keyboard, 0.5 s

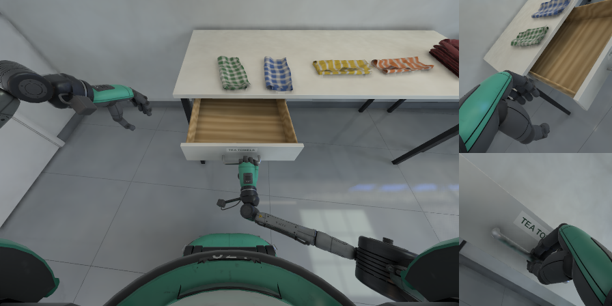R 56 589 331, 0 61 79, -1 -79 61, 0, tips 16 41 123, 21 50 124, 5 47 123, -13 49 121, -28 56 110. L -274 335 339, 5 100 9, -48 10 -87, 50, tips 15 -15 124, 21 -79 125, 4 -80 125, -13 -80 121, -27 -82 109. Base. Head 0 49. Camera 1264, 0 84 54, 100 0 0

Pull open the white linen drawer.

R> s13
